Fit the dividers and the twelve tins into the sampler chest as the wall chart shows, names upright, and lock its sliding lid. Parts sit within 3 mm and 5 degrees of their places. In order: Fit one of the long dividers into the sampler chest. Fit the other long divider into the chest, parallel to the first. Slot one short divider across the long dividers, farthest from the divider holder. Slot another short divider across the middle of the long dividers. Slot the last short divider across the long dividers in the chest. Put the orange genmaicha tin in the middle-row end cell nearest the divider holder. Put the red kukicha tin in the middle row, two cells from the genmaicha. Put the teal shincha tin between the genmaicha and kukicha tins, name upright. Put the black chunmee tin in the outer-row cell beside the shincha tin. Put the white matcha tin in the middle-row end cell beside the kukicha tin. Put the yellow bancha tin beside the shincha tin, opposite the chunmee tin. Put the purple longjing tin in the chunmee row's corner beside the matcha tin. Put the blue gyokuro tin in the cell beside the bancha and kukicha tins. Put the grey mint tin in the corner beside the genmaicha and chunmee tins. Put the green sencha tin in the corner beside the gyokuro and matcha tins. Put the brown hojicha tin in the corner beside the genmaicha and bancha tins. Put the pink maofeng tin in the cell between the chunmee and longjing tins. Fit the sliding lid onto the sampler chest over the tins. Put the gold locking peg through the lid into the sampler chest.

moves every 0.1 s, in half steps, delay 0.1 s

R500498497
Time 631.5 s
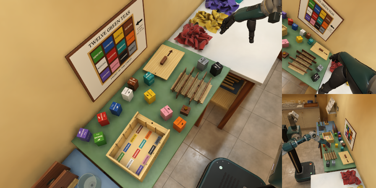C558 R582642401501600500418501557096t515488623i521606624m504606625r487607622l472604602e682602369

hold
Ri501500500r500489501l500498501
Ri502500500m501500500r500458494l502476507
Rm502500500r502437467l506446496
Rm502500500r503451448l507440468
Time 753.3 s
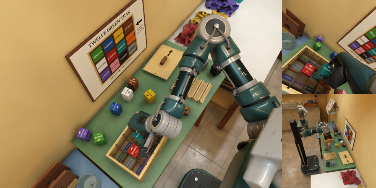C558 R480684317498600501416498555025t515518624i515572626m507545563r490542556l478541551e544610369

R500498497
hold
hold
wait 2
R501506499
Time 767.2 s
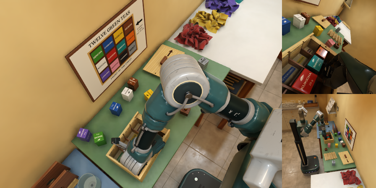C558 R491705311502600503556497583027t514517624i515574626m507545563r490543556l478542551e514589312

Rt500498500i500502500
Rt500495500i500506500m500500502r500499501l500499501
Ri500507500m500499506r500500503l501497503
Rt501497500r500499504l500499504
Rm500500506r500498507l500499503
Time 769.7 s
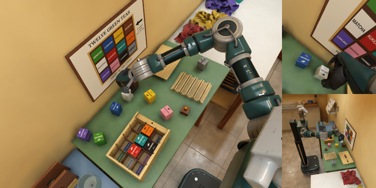C558 R462697381499600501415499552036t515511624i515582626m507544574r490540566l479539559e562622380

R499520499
R500510497500500500500
hold
hold
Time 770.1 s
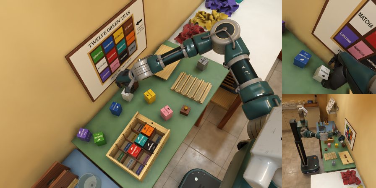C558 R461701382498600501412498548036t515511624i515582626m507544574r490540566l479539559e561624380

hold
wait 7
R503504497
R503512497
R503524497
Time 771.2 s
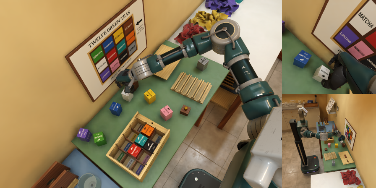C558 R461701382498600501412498548036t515511624i515582626m507544574r490540566l479539559e561624380

R501532499t500503500i500498500
R501530499t500505500i500496500
R501520499
Rt500504500i500495500
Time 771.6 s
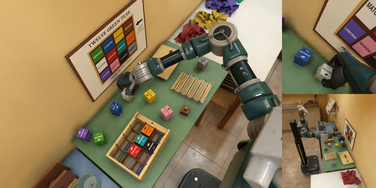C558 R461707382498600501412498548033t515514624i515580626m507544574r490540566l479539559e560627381

Rt500504500i500494500
Ri500494500
Rt500504500i500493500
Rt500503500i501495499
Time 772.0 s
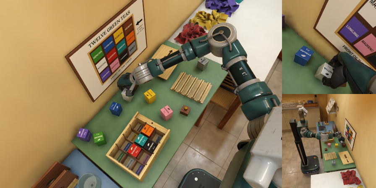C558 R461708382498600501412498548026t515518625i515575626m507544574r490540566l479539559e560628381

Rt500508499i501492498m500500498r500501498l500500498
Rt500512498i501488497m500500497r500500497
Ri501489498m500500497r500500497l501500497
Rt501513498i501488498m500500497r500500497
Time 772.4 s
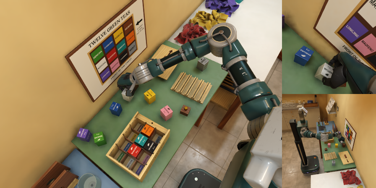C558 R461708382498600501412498548025t515518625i515572625m507544572r490540564l478539558e560628381

R500492494501496501500m500500497r500500497l501501498
R501482490501494501500m500500497r500500497l500500498e501488499
R502456477500482500500e510474498
R503422460501462499500m500500497r500501497l500500498e521460497
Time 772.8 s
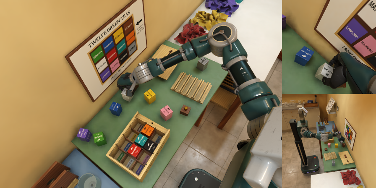C558 R461707382498600501411497546025t515518625i515572626m507544568r490540561l479540555e561627381

R505400440501440499500
R505400422501424499500m500500497r500501498l500501498
R506422409501412499500
R504454402501404499500m500501498r499501498l500501498
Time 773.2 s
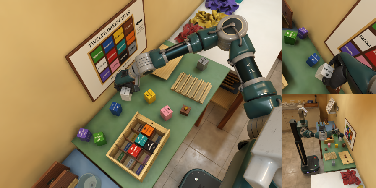C558 R462690371499600501401498512025t515518625i515572626m507544565r490541558l479540553e566620380

R506482401500400497500
R505496398499398499500e457546500
R505500398499398499500e440540492
R505500395499398499500e425538484
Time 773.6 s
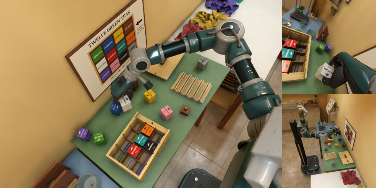C558 R463684352499600501415500447025t515518625i515572626m507545563r490542556l478541551e562625381

R505500395499398499500e416534476
R507500396499398499500e409528467
R507500396499398499500e403520456
R507500396499400499500e395514444
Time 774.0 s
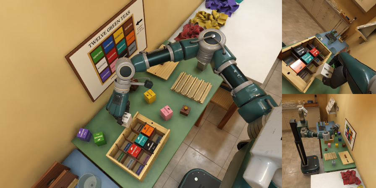C558 R464684332500600500470500405025t515518625i515572626m507545563r490542556l478541551e546631377

R505502398499400499500e396514434
R507500399499400499500e395514422
R507500402499404499500e402506415
R506500409500410500500e416502414
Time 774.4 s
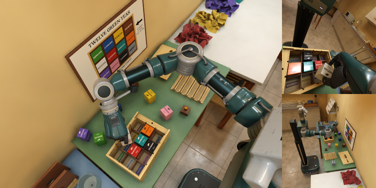C558 R465684312501600499539499408025t515518625i515572626m507545563r490542556l478541551e526634364

R506500425500426500500e430504422
R504500445500446500500e456504442
R502502467500468500500e474502463
R503502484500486500500e485502481
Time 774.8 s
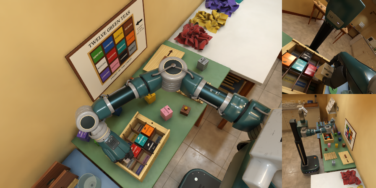C558 R466684297502600499580498440025t515518625i515572626m507545563r490542556l478541551e512634349

R502502494500496500500e497500495
hold
hold
hold
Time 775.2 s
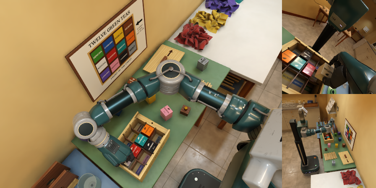C558 R466684295502600499584498445025t515518625i515572626m507545563r490542556l478541551e511634347

hold
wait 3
R501504496503500500500
R500514494506500500500
R500532494506500500500
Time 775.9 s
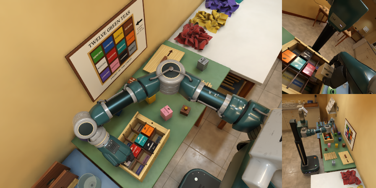C558 R466684295502600499584498445025t515518625i515572626m507545563r490542556l478541551e511634347

R500548497
R501560499
R501562499e494530498
R500562497e498528496
